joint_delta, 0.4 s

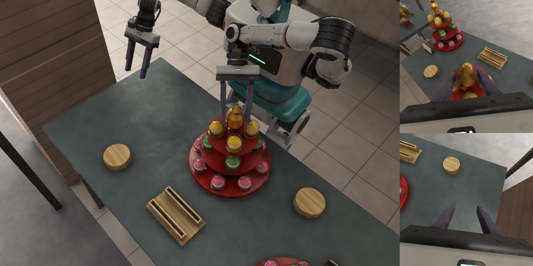R joints 127 94 -106 133 -93 83 32, 400 -359 973, 47 6 -88, 14 -99 0, 64. L joints 143 7 -105 121 -73 97 142, 369 108 1048, 52 47 -72, 67 -74 0, 66. Torso joints 293. Base. Camera 914 458 1832, -44 -40 -80, -68 73 0

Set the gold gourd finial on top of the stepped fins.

L543644576408593582309524 B500500500
